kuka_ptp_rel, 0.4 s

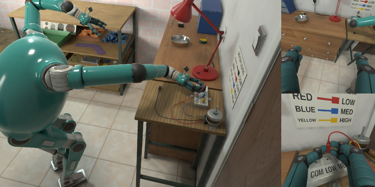R joints 116 54 -109 61 27 -87 -156, 755 -473 72, 45 -89 -10, -88 -46 7, 6, tips 0 -11 144, 12 13 146, -12 11 146. L joints -1 110 60 138 -91 45 -49, 460 164 217, 66 -50 -55, -59 -81 3, 126, tips 0 75 145, 12 -74 147, -12 -74 147. Torso joints 320. Base. Camera -45 -1071 797, 42 64 -64, 85 -53 3

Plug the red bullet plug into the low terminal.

R: PTP_REL {A1 -0.98, A2 -0.59, A3 0.29, A4 -0.62, A5 -0.30, A6 0.69, A7 1.21}
R: GRIP(0.0)
